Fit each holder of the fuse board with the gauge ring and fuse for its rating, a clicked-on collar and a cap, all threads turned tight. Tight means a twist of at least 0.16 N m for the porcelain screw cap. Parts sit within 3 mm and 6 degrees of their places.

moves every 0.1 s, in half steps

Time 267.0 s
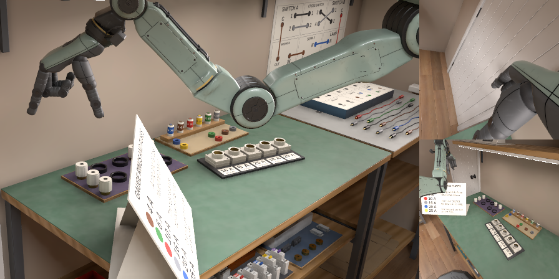C523 R430599509500600500400500492082t519487648i520623649m507553590r487548579e527594529

hold
E494500
E473500
E443500
E416500
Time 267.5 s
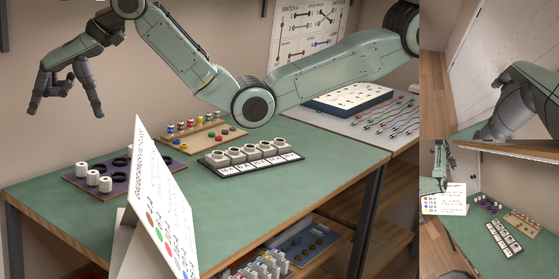C523 R430599509500600500400500492082t519487648i520623649m507553590r487548579e527594529

E406500
E418500
E447500
hold
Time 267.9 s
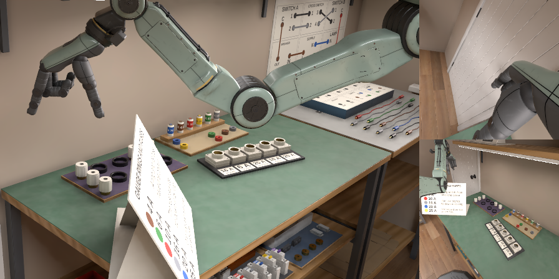C523 R430599509500600500400500492082t519487648i520623649m507553590r487548579e527594529

hold
hold
hold
hold
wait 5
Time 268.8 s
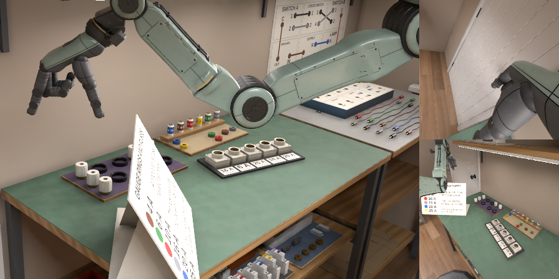C523 R430599509500600500400500492082t519487648i520623649m507553590r487548579e527594529

R503506518500506500500t500506501i500498501
R504514539500514500500t500509501i500494501
R507526564500524500500t500511501i500491501
R514534584500532500500t500511500i500490500
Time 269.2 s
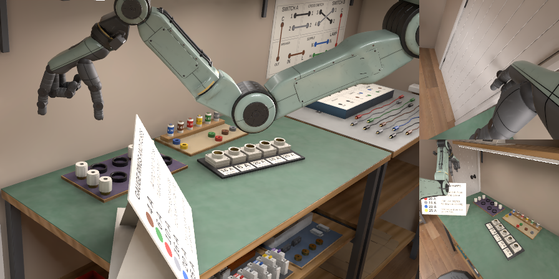C523 R432603519500600500400500506067t520498649i520615650m507553590r487548579e529598532

R519538593500536500500t500511500i500491500
R520538595500536500500t500511500i500490500
R523536592502536499500t500509497i500490498
R526536593502538499500t500510491i500489492
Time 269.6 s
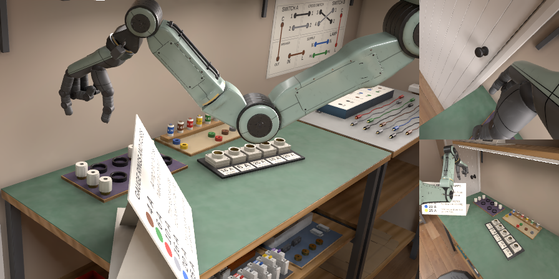C523 R437611540499600500406499534046t520512647i520601649m507553590r487548579e533607539

R530536592502538499500t502511484i501490487
R534536590500536497500t502508485i502491483
R535536588502536499500t501505489i502492488
R538536589502536499500t501506495i502492494
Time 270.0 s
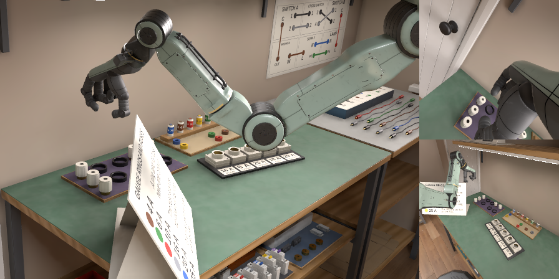C523 R444619560500600500419500559029t522522630i522588631m507553590r487548579e538614546

R541534586502536499500t500506498i500497499
R544534587500538500500t500503499i500496500
R545532581500536500500i500498500
R543528572502530499500
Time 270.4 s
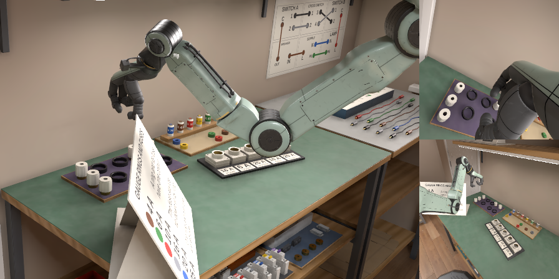C523 R454627579499600499438500579023t522526629i523584630m507553590r487548579e544621552

R532520551502522499500
R522514533502516499500t501504499i501496499m500500499r500500499
R520514535502516499500t500501500i500499500m501500500r500500501
R528518544500520497500t500502500i500499500
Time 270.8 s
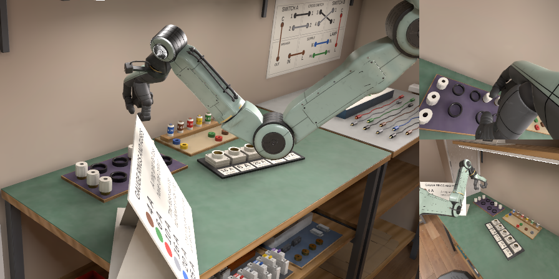C523 R460630588499600500450500587020t522528628i523582630m508553589r487548579e548623555

R539524563500528497500i500502500r500500501
R548530579500532500500
R548534586500536500500i500501500m499500500
R547532587500538500500
